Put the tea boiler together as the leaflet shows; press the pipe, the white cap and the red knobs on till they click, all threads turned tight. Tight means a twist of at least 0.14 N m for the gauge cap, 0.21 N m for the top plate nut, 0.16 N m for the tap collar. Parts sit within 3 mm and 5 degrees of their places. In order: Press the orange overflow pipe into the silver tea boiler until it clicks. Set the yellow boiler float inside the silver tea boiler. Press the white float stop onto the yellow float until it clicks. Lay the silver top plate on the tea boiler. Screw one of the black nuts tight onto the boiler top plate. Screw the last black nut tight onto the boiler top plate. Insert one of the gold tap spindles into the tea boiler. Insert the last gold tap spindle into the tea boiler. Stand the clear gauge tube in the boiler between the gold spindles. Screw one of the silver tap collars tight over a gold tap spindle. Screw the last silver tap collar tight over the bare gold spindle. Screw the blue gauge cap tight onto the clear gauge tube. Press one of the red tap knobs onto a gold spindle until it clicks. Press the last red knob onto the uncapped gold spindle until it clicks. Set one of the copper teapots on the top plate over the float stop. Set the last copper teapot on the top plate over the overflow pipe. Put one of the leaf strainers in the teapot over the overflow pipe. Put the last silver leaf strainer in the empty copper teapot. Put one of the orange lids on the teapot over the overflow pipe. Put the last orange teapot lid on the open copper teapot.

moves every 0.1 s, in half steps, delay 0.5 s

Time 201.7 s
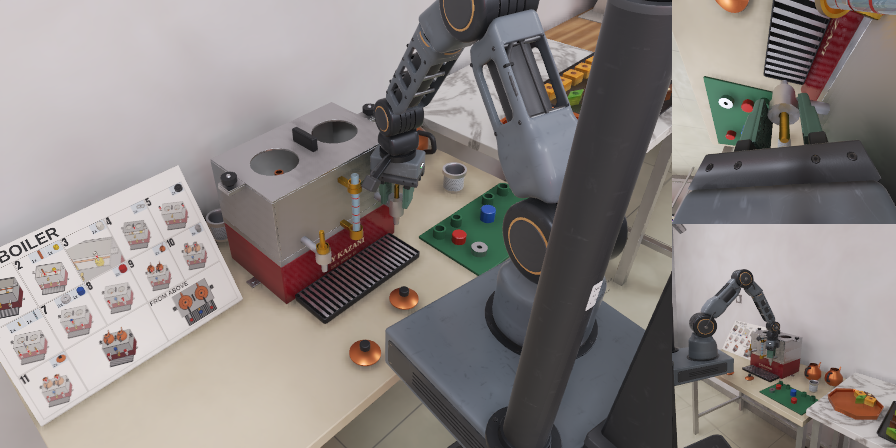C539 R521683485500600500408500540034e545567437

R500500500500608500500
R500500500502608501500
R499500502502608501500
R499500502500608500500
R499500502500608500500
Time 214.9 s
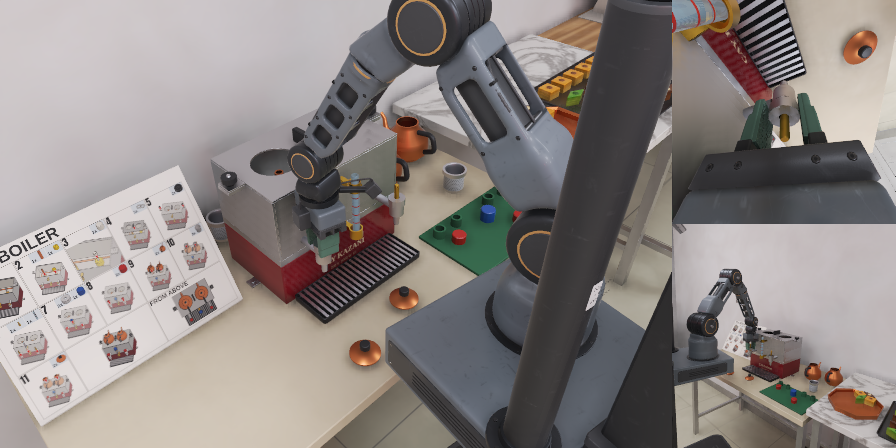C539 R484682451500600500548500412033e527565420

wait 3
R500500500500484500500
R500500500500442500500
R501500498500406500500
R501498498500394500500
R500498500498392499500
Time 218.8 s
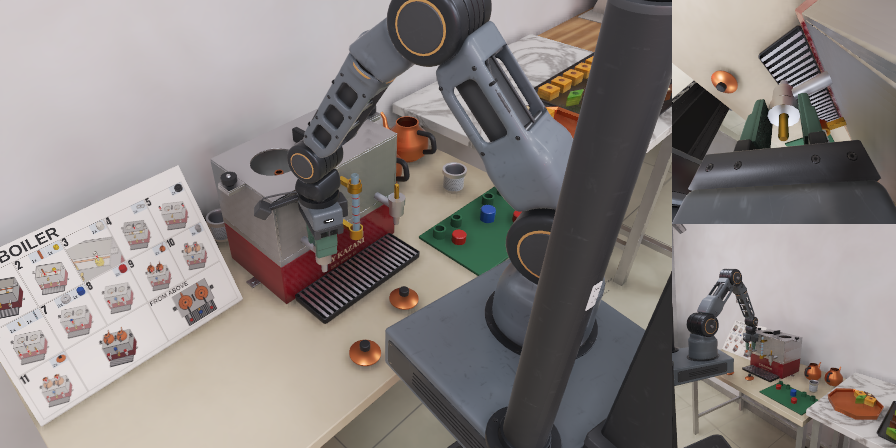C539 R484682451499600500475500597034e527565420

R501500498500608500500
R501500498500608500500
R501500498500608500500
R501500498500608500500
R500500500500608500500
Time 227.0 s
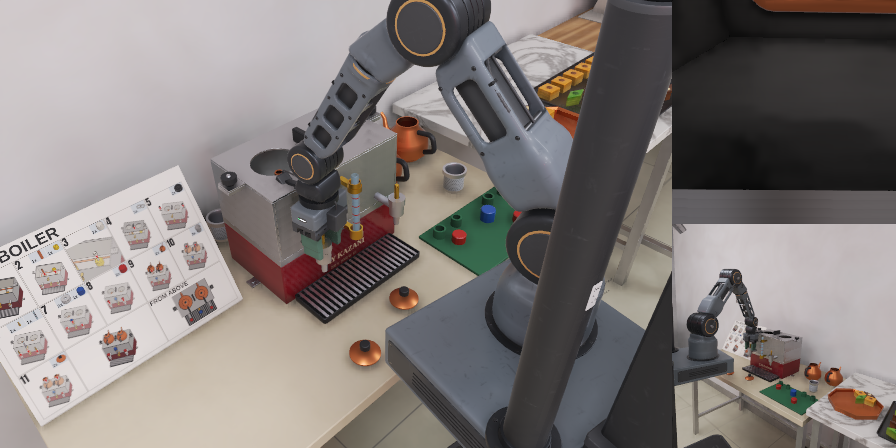C539 R484683451499600500551501586043e527566420

hold
hold
R502500501500500500460
R502500501500500500460
R500500500500500500460
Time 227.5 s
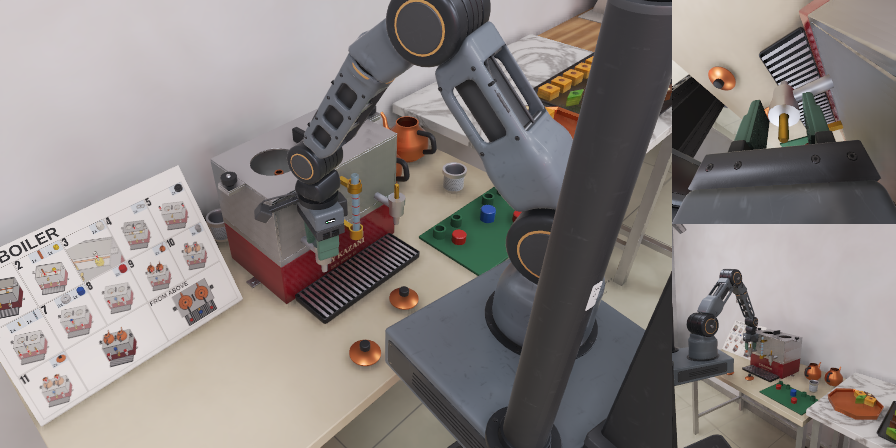C539 R484683451500600499456500590043e526566420

R500500500500500500460
hold
hold
R500500500500504500500
R500500500500536500500
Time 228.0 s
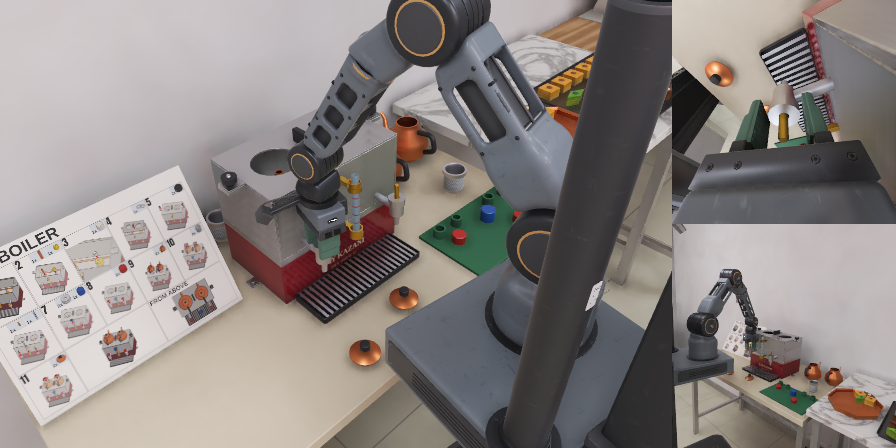C539 R484683451500600499453500588037e527566420

R500500500500576500500
R500500500500596500500
R500500500501602498500
R500500500501604498500
R500500500500602500500
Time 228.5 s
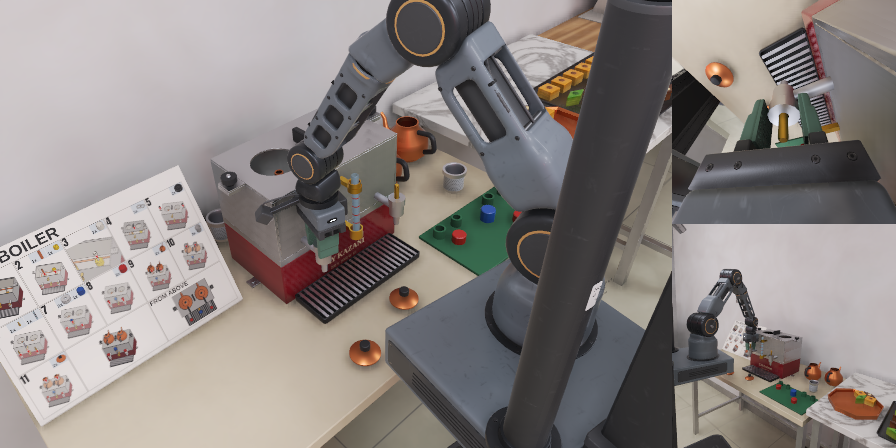C539 R484683451500600499458500591034e527566420

R500500500500602500500
R500500500500602500500
R500500500501602498500
R500500500501602498500
R500500500501604498500
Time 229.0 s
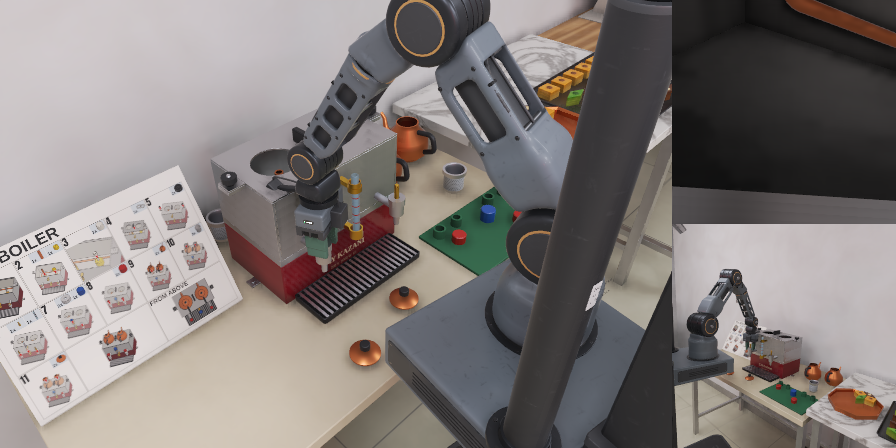C539 R484683451500600499547501588034e526566420

R500500500501602498500
R500500500501602498500
R500500500500602500500
R502500501500602500500
R502500501500600500500
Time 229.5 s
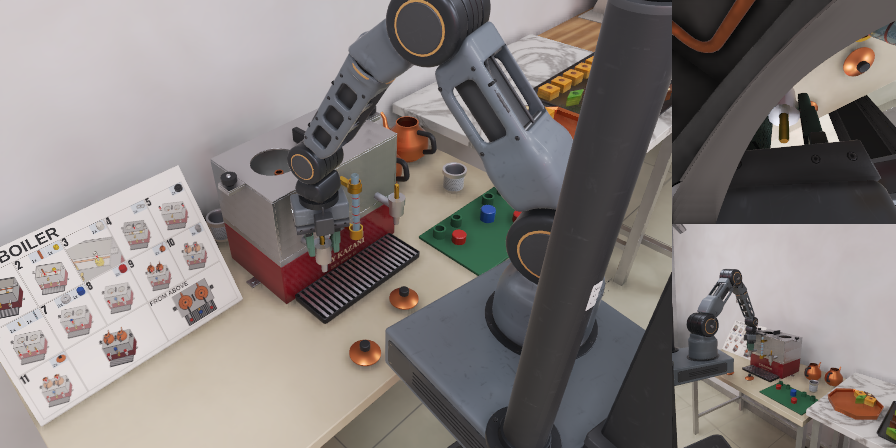C539 R484683451499600500599501511034e526566420

R502500501498568499500
R502500501498528499500
hold
hold
R501500498500498500510
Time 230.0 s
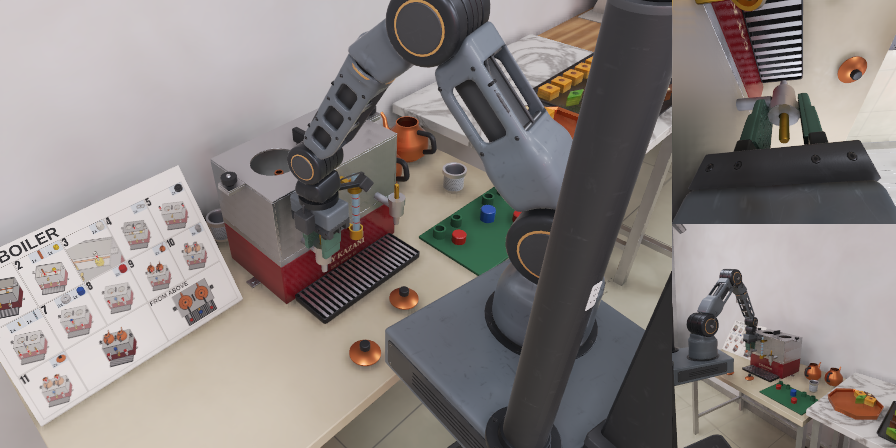C539 R484683451499600500565500424034e526566420

R501500498500498500509
hold
hold
R499498502500496500500
R499498502500460500500
R500500500500414500500
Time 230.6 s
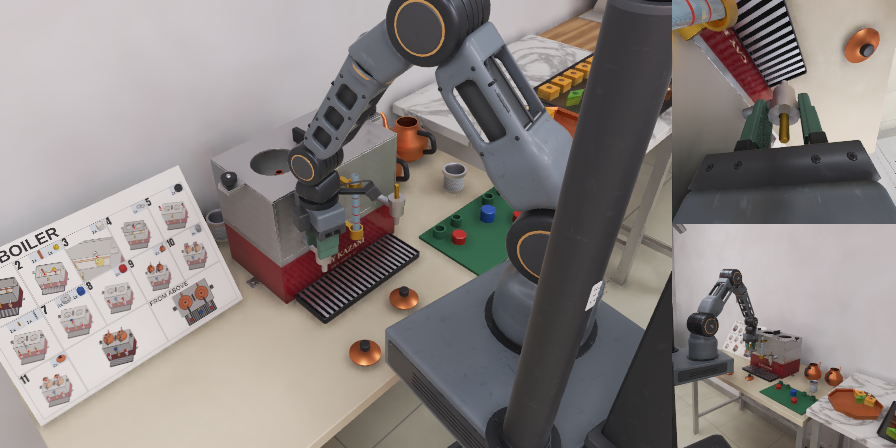C539 R484683451499600500548501412034e526566420

R500500500500390500500
R500500500500384500500
R500500500500382500500
R500500500500382500500
R500500500500382500500
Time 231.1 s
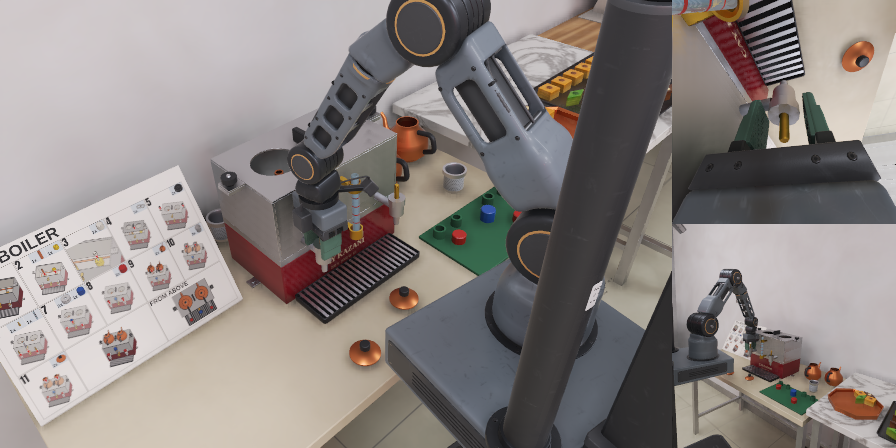C539 R484683451499600500566500425043e527566420

R500500500500384500500
R500500500500384500500
R500500500500382500500
R502500501500382500500
R502500501500384500500
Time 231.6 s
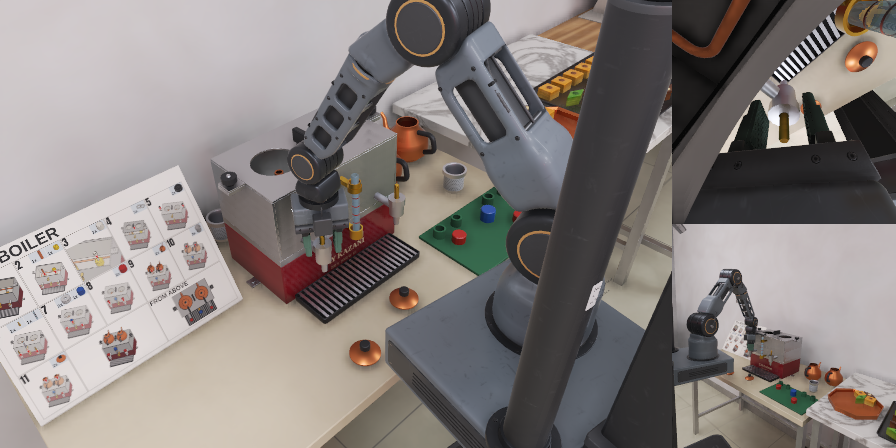C539 R484683451499600500597501525043e526566420

R500500500500384500500
R500500500500386500500
R500500500500422500500
R500500500500470500500
hold
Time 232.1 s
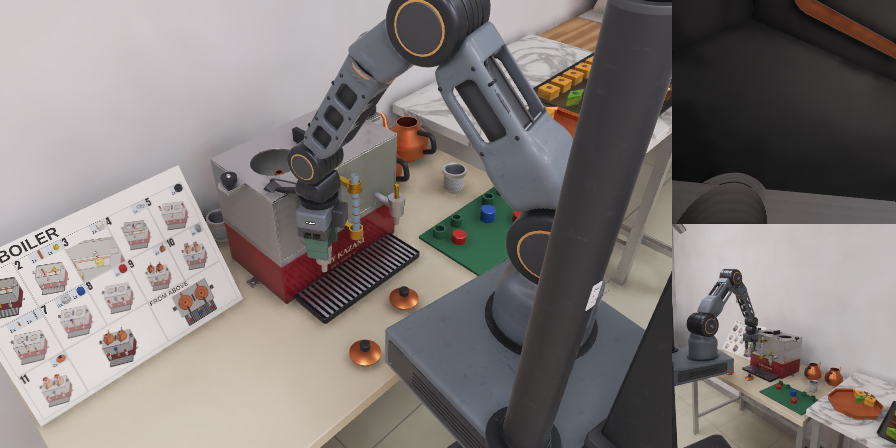C539 R484683451500600500520501598043e526566420

hold
R500500500500500500460
R500500500500500500460
R500500500500500500460
R500500500500500500461
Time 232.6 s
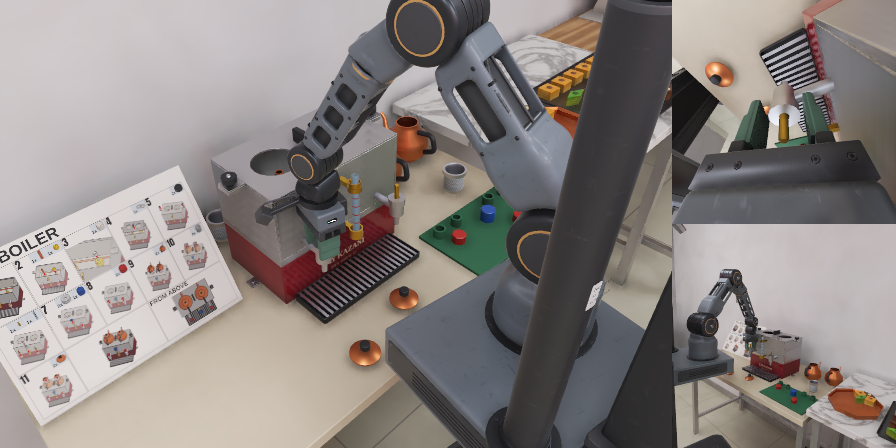C539 R484683451500600500453500589043e526566420

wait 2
R500500500500516500500
R500500500500556500500
R500500500500590500500
R500500500500602500500
R500500500500602500500
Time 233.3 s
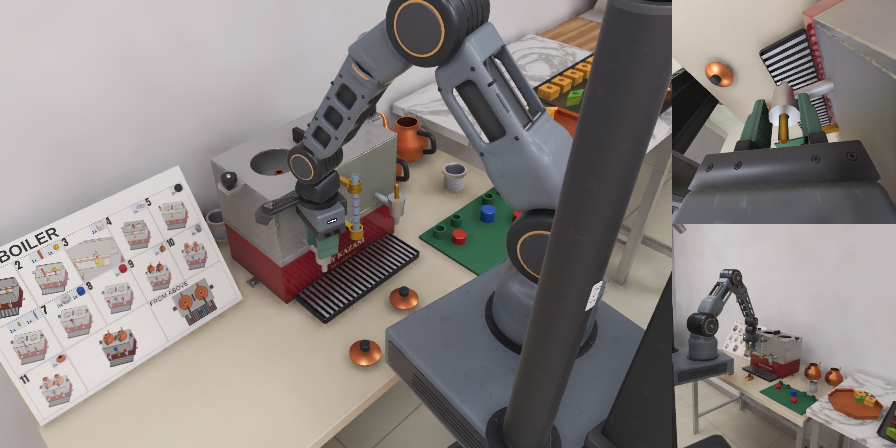C539 R484683451500600500453500588034e526566420

R501500498500602500500
R501500498500602500500
R501500498500602500500
R501500498500602500500
R501500498500602500500
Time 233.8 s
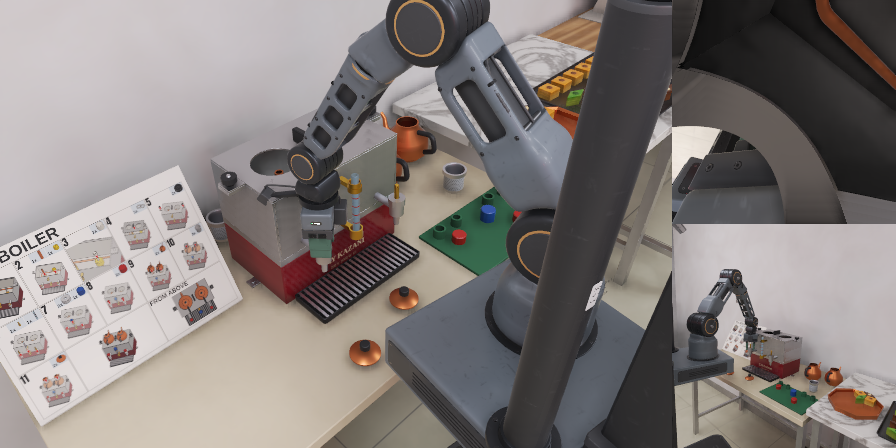C539 R484683451500600500519500598034e526566420

R501500498500604500500
R501500498498604499500
R501500498498602499500
R501500498500602500500
R501500498501602498500
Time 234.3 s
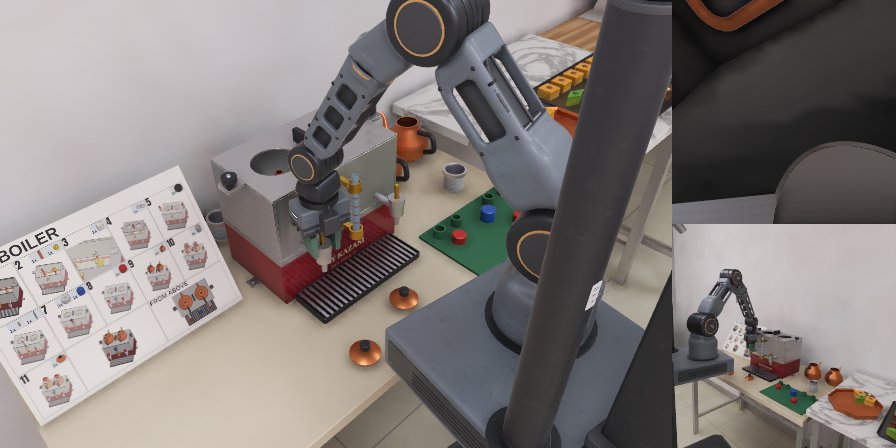C539 R484683451499600500592501540034e526566420

R501500498498602499500
R501500498498586499500
R501500498500546500500
R500500500500514500500
hold
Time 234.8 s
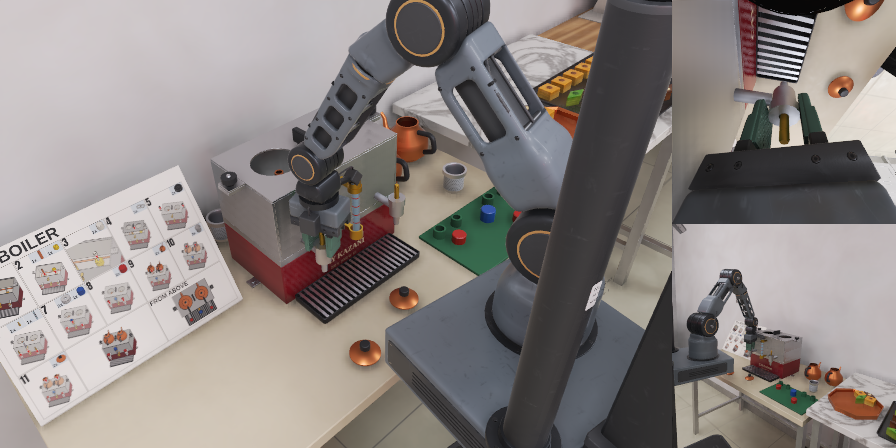C539 R484683451499600500584501446034e526566420

hold
R500500500498500499510
R500500500498500499509
hold
hold
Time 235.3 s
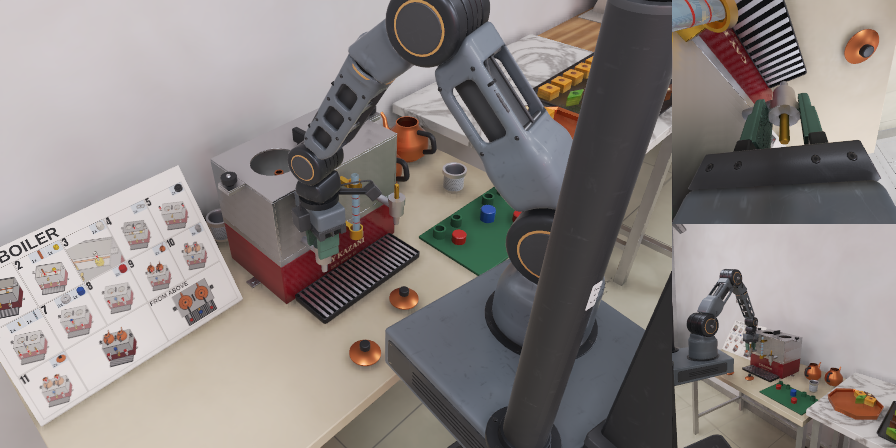C539 R484683451499600500547500412034e526566420

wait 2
R501498498500480500500
R501498498500436500500
R500500500500398500500
R499500502500384500500
R500500500500384500500
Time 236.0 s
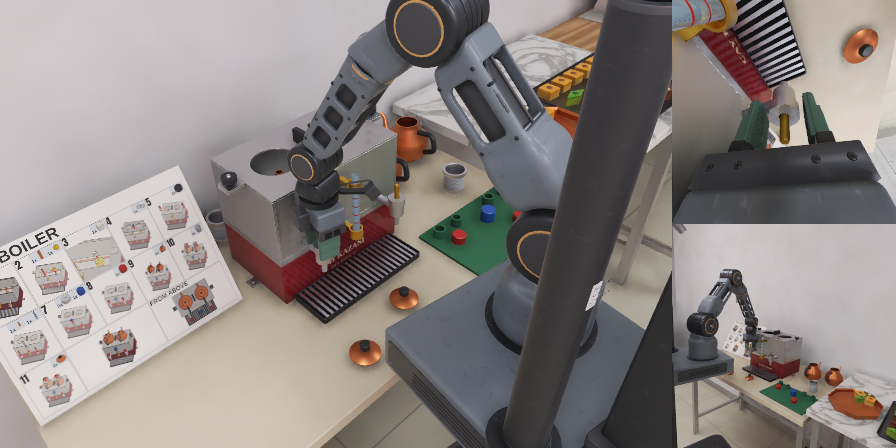C539 R484683451500600499547500412043e526566421

R500500500500384500500
R500500500500382500500
R500500500500382500500
R500500500500384500500
R500500500500384500500
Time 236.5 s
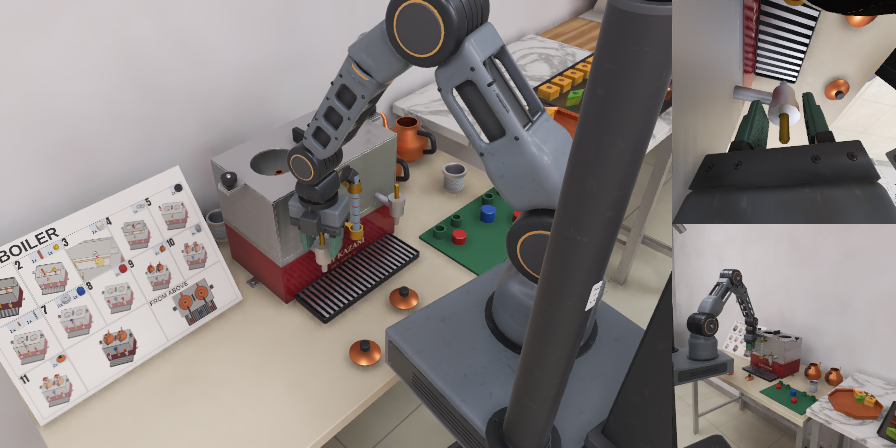C539 R484683451500600500595500470043e526566420

R500500500498382499500
R500500500498382499500
R500500500500384500500
R500500500499384502500
R500500500500402500500
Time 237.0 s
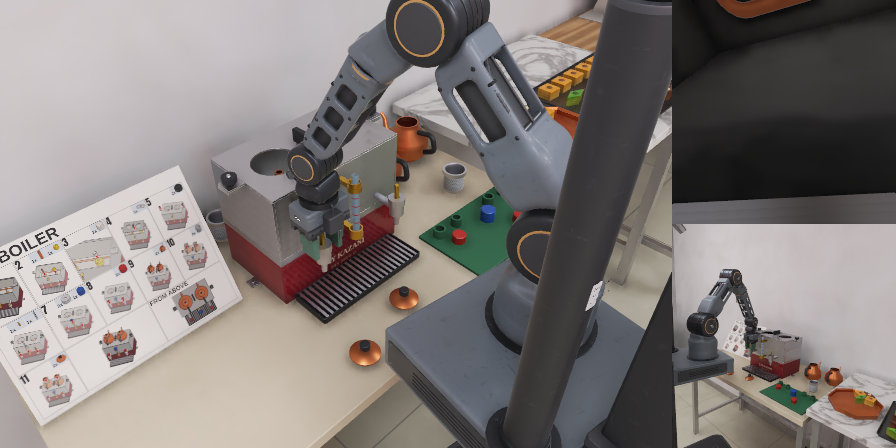C539 R484683451500600500569500573043e526566420

R500500500500446500500
R500500500
hold
hold
R500500500500500500460
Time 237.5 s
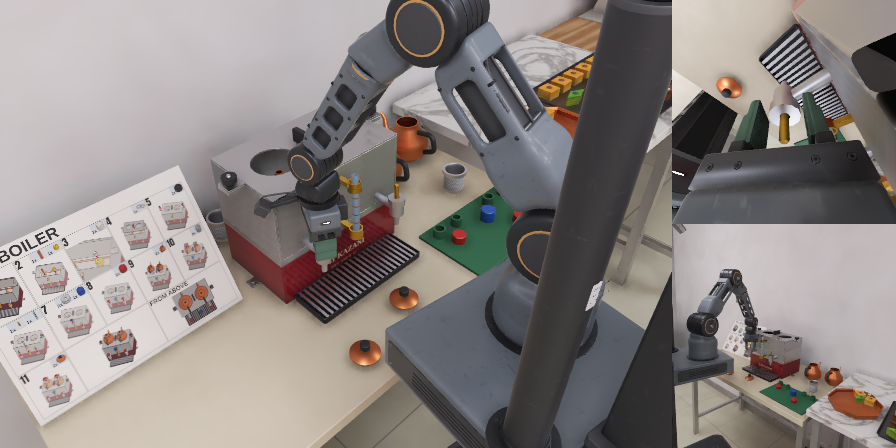C539 R484683451500600500467500594043e526566420

R500500500500500500460
R500500500500500500460
hold
R500500500500500500462
hold
R500500500500518500500
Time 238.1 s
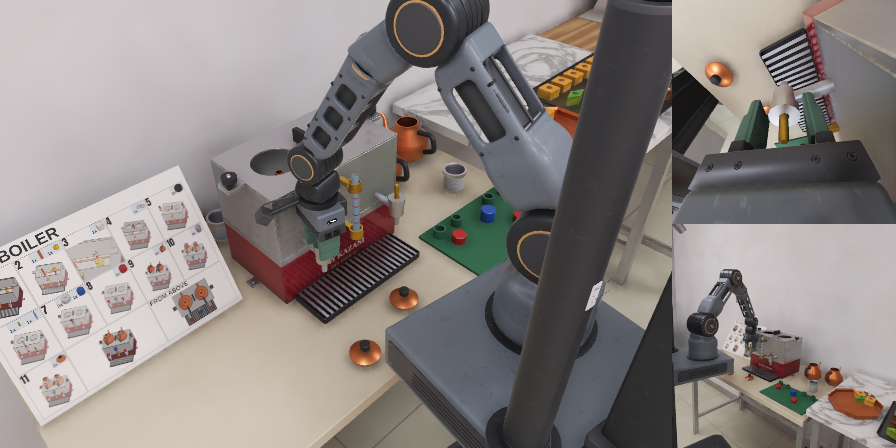C539 R484683451500600500453500588043e526566421

R500500500500558500500
R500500500500592500500
R500500500500604500500
R500500500500604500500
R501500498500604500500
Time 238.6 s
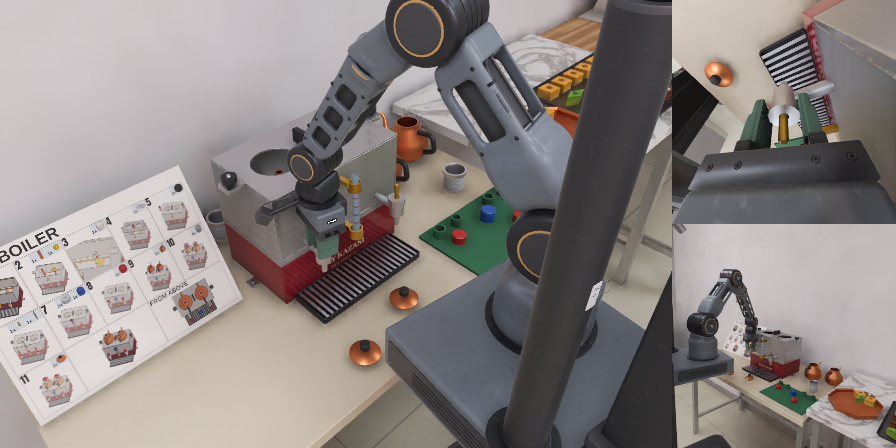C539 R484683451500600500455500589034e526566421

R501500498500604500500
R501500498500606500500
R501500498500606500500
R501500498500604500500
R501500498500604500500
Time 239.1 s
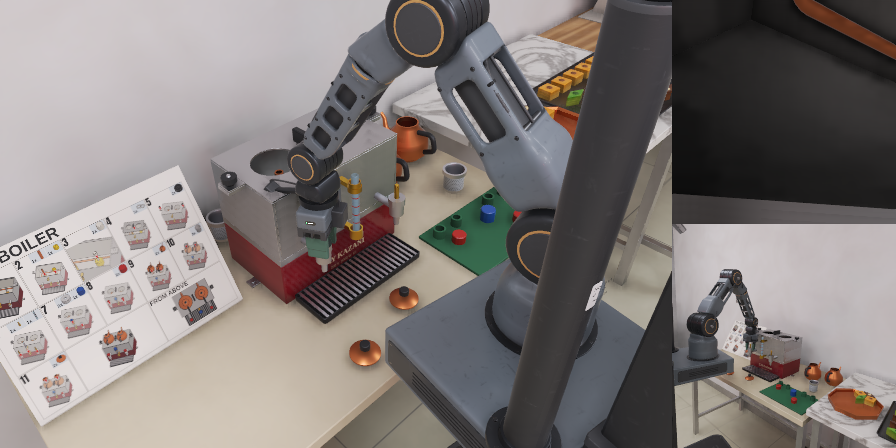C539 R484683451500600500540501592034e526566421

R501500498500606500500
R501500498498598499500
R501500498498576499500
R501500498500556500500
R501500498501542498500
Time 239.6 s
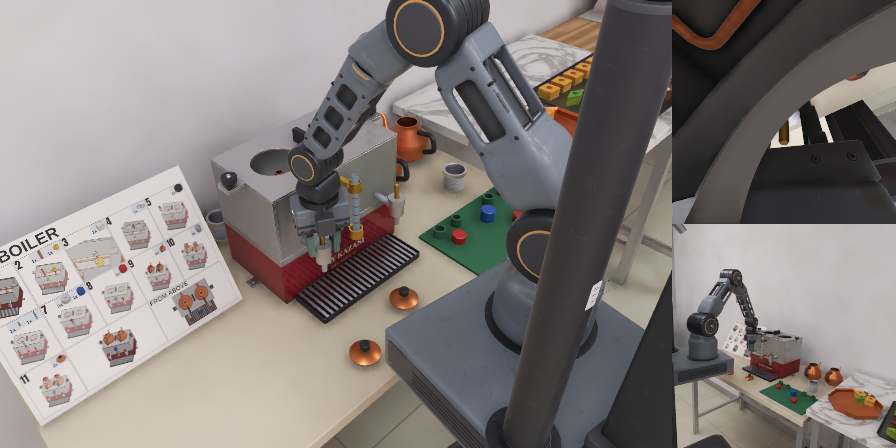C539 R484683451499600500599501516034e526566421

R501500498499528497500
R501500498498514499500
hold
hold
R501500498498502499516
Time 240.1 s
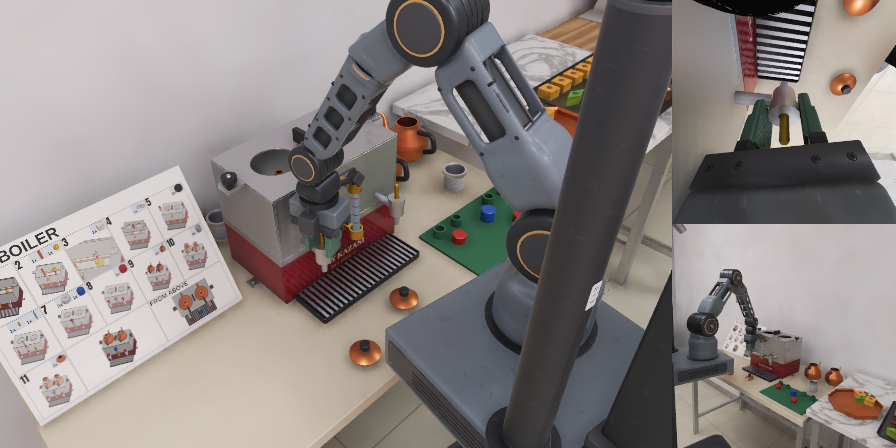C539 R484683451499600500584501446034e526566421

hold
hold
hold
hold
hold
R500494500
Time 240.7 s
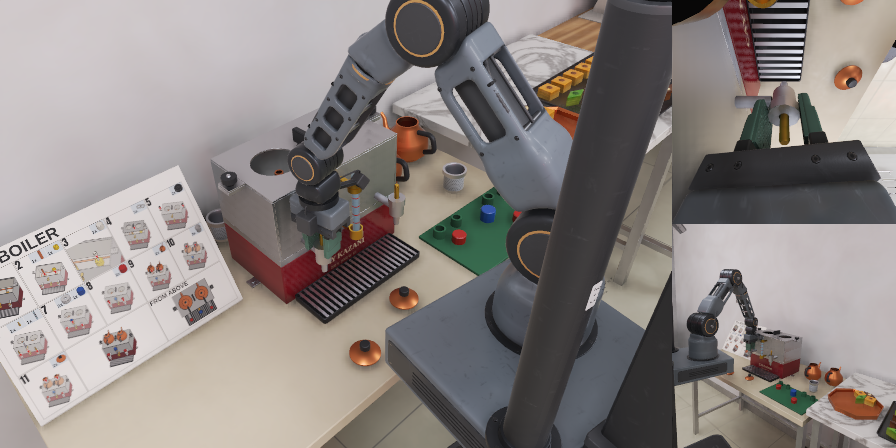C539 R484683451500600500579500439034e526566420

R500480500
R500458500
R502430501
R512410504500496500500
R535402507500490500500
